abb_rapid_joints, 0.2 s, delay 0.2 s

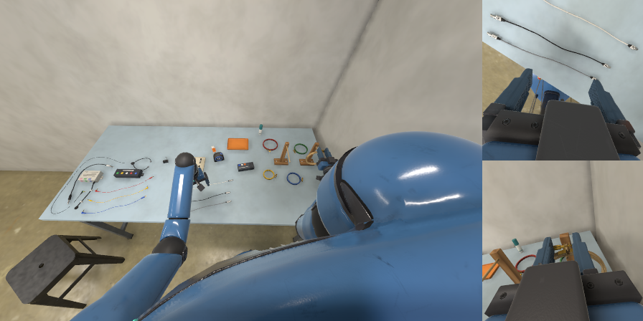R joints 72 11 68 102 -45 -102, 406 -709 224, 88 -47 0, -47 -88 -7, 32. L joints -26 25 80 0 -105 26, 532 -7 182, 0 0 -100, 0 -100 0, 94. Torso joints 808. Base. Camera 95 -33 925, 53 -27 -81, -45 -89 0
T_ROB_R: MoveAbsJ [71.6,11.0,67.7,101.7,-44.7,-102.2], vmax, fine, tool0;
T_ROB_R: g_MoveTo 32.0;
T_ROB_L: MoveAbsJ [-26.2,25.0,79.9,0.0,-104.9,26.3], vmax, fine, tool0;
T_ROB_L: g_MoveTo 94.0;
Set_torso [808.0];
Set_base [0.0,0.0,0.0];

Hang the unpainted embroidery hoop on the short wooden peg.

T_ROB_R: MoveAbsJ [68.5,15.9,59.9,106.0,-42.4,-107.3], vmax, fine, tool0;
T_ROB_R: g_MoveTo 0.0;
T_ROB_L: MoveAbsJ [-26.2,25.0,80.0,0.0,-105.0,26.3], vmax, fine, tool0;
Set_base [0.0,-0.1,0.0];
